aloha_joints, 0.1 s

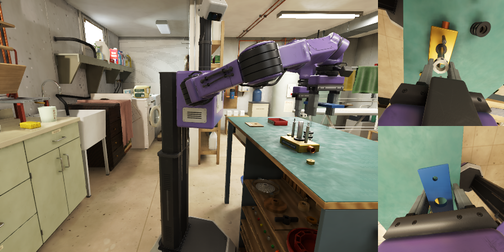R joints 110 45 88 96 -32 -124 -18, 508 -187 209, 0 0 -100, -92 -40 0, 58. L joints 123 19 65 88 93 96 -36, 508 43 169, 0 0 -100, 91 40 0, 37. Torso joints 743. Base. Camera 260 -958 307, -28 93 -22, 96 29 0
[2.142, 0.333, 1.136, 1.530, 1.622, 1.668, -0.632, 0.39, 1.912, 0.779, 1.529, 1.674, -0.553, -2.166, -0.316, 0.62, 0.743, 0.000, 0.000, 0.000]

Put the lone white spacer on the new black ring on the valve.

[2.109, 0.334, 1.128, 1.544, 1.609, 1.629, -0.602, 0.34, 1.913, 0.779, 1.529, 1.673, -0.553, -2.166, -0.316, 0.58, 0.743, 0.000, 0.000, 0.000]
